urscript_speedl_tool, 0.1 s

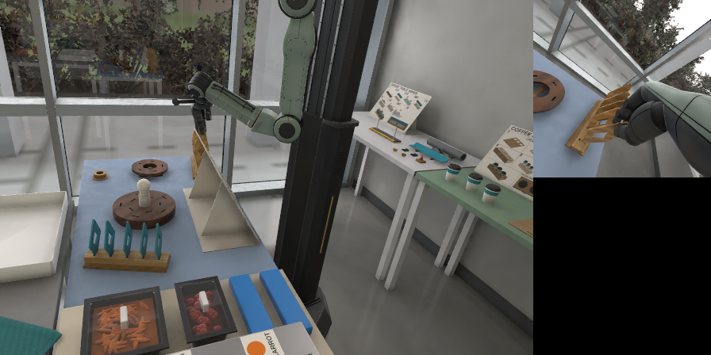R -215 502 1410, 14 98 13, -22 -9 97, 0, tips 19 46 148, 32 63 150, 8 65 149, -13 50 72. Base. Camera 1486, 5 44 90, 99 -11 0

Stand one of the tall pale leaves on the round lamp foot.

speedl(in_tool([-0.001, 0.002, -0.008, 0.00, 0.00, 0.00]), a=5)
rq_move(255)
set_thumb([0.000, 0.000, 0.000])
set_index([0.000, 0.000, 0.000])
set_middle([0.000, 0.000, 0.000])
set_ring([0.000, 0.004, -0.015])
set_base([0.000, 0.000, 0.00])
